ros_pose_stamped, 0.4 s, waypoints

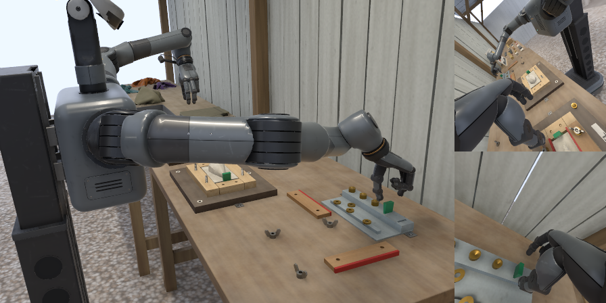R 732 -248 81, 1 0 -100, 98 -22 1, 29, tips 17 15 123, 26 78 125, 6 43 75, -13 40 66. L 416 539 242, 1 0 -100, 0 100 0, 71, tips 16 -3 123, 27 -90 125, 6 -90 125, -13 -40 66. Base. Camera 23 -981 542, 32 89 -32, 93 -36 -6
right_pose: {position: {x: 0.7318, y: -0.2483, z: 0.0815}, orientation: {x: 0.780, y: 0.626, z: 0.003, w: 0.004}}
right_gripper: {position: 0.0287}
right_thumb: {thumb_x: 0.0167, thumb_y: 0.0153, thumb_z: 0.1235}
right_index: {index_x: 0.0263, index_y: 0.0776, index_z: 0.1247}
right_middle: {middle_x: 0.0056, middle_y: 0.0435, middle_z: 0.0746}
right_ring: {ring_x: -0.0131, ring_y: 0.0403, ring_z: 0.0665}
left_pose: {position: {x: 0.4160, y: 0.5390, z: 0.2421}, orientation: {x: -0.002, y: 1.000, z: 0.000, w: 0.003}}
left_gripper: {position: 0.0707}
left_thumb: {thumb_x: 0.0165, thumb_y: -0.0030, thumb_z: 0.1234}
left_index: {index_x: 0.0275, index_y: -0.0899, index_z: 0.1251}
left_middle: {middle_x: 0.0056, middle_y: -0.0905, middle_z: 0.1247}
left_ring: {ring_x: -0.0131, ring_y: -0.0399, ring_z: 0.0664}
base: {forward: 0.0000, left: 0.0000, turn_left: 0.000}

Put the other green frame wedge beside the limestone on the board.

right_pose: {position: {x: 0.7320, y: -0.2481, z: 0.0583}, orientation: {x: 0.780, y: 0.626, z: 0.004, w: 0.004}}
right_gripper: {position: 0.0200}
right_thumb: {thumb_x: 0.0168, thumb_y: 0.0213, thumb_z: 0.1235}
right_index: {index_x: 0.0261, index_y: 0.0711, index_z: 0.1247}
right_middle: {middle_x: 0.0056, middle_y: 0.0435, middle_z: 0.0747}
right_ring: {ring_x: -0.0133, ring_y: 0.0403, ring_z: 0.0666}
left_pose: {position: {x: 0.4162, y: 0.5384, z: 0.2415}, orientation: {x: 0.002, y: 1.000, z: -0.001, w: 0.003}}
left_gripper: {position: 0.0711}
left_thumb: {thumb_x: 0.0162, thumb_y: -0.0021, thumb_z: 0.1239}
left_index: {index_x: 0.0277, index_y: -0.0897, index_z: 0.1251}
left_middle: {middle_x: 0.0056, middle_y: -0.0899, middle_z: 0.1251}
left_ring: {ring_x: -0.0134, ring_y: -0.0409, ring_z: 0.0650}
base: {forward: 0.0001, left: 0.0000, turn_left: 0.000}
